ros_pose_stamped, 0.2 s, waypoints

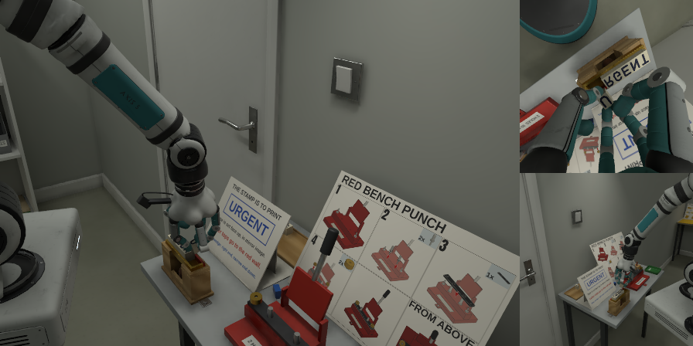R 406 145 141, 7 19 -98, 90 40 14, 19, tips 0 -22 151, 25 -8 108, 8 13 148, -8 13 148, -24 -8 107. Base. Camera 322 -639 687, 25 86 -44, 96 -27 2
pose: {position: {x: 0.4056, y: 0.1448, z: 0.1414}, orientation: {x: -0.537, y: -0.837, z: -0.098, w: 0.024}}
gripper: {position: 0.0192}
thumb: {thumb_x: 0.0000, thumb_y: -0.0221, thumb_z: 0.1513}
index: {index_x: 0.0255, index_y: -0.0082, index_z: 0.1083}
middle: {middle_x: 0.0085, middle_y: 0.0131, middle_z: 0.1481}
ring: {ring_x: -0.0079, ring_y: 0.0129, ring_z: 0.1480}
little: {little_x: -0.0241, little_y: -0.0085, little_z: 0.1072}
base: {forward: 0.0000, left: 0.0000, turn_left: 0.000}

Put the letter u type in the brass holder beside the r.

pose: {position: {x: 0.3979, y: 0.1400, z: 0.1334}, orientation: {x: -0.546, y: -0.831, z: -0.103, w: 0.026}}
gripper: {position: 0.0047}
thumb: {thumb_x: 0.0000, thumb_y: -0.0116, thumb_z: 0.1476}
index: {index_x: 0.0259, index_y: -0.0079, index_z: 0.1082}
middle: {middle_x: 0.0054, middle_y: 0.0068, middle_z: 0.1449}
ring: {ring_x: -0.0049, ring_y: 0.0060, ring_z: 0.1444}
little: {little_x: -0.0242, little_y: -0.0085, little_z: 0.1074}
base: {forward: -0.0001, left: 0.0000, turn_left: 0.000}
